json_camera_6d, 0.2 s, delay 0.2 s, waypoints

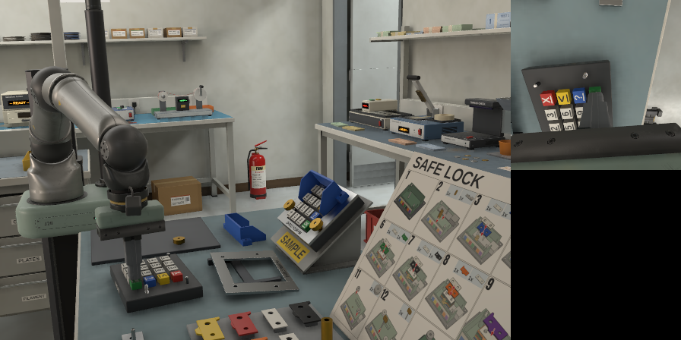R -215 181 953, 3 98 21, -92 11 -39, 0. Base. Camera 428, -3 -98 -21
{"arm": {"position": [-0.215, 0.181, 0.953], "rotation": [0.399, 0.179, -0.899, -0.917, 0.108, -0.385], "gripper": 0.000}, "base": [0.000, 0.000, 0.000]}

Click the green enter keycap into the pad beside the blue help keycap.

{"arm": {"position": [-0.214, 0.195, 0.956], "rotation": [0.399, 0.187, -0.898, -0.916, 0.117, -0.383], "gripper": 0.000}, "base": [0.000, 0.000, 0.000]}
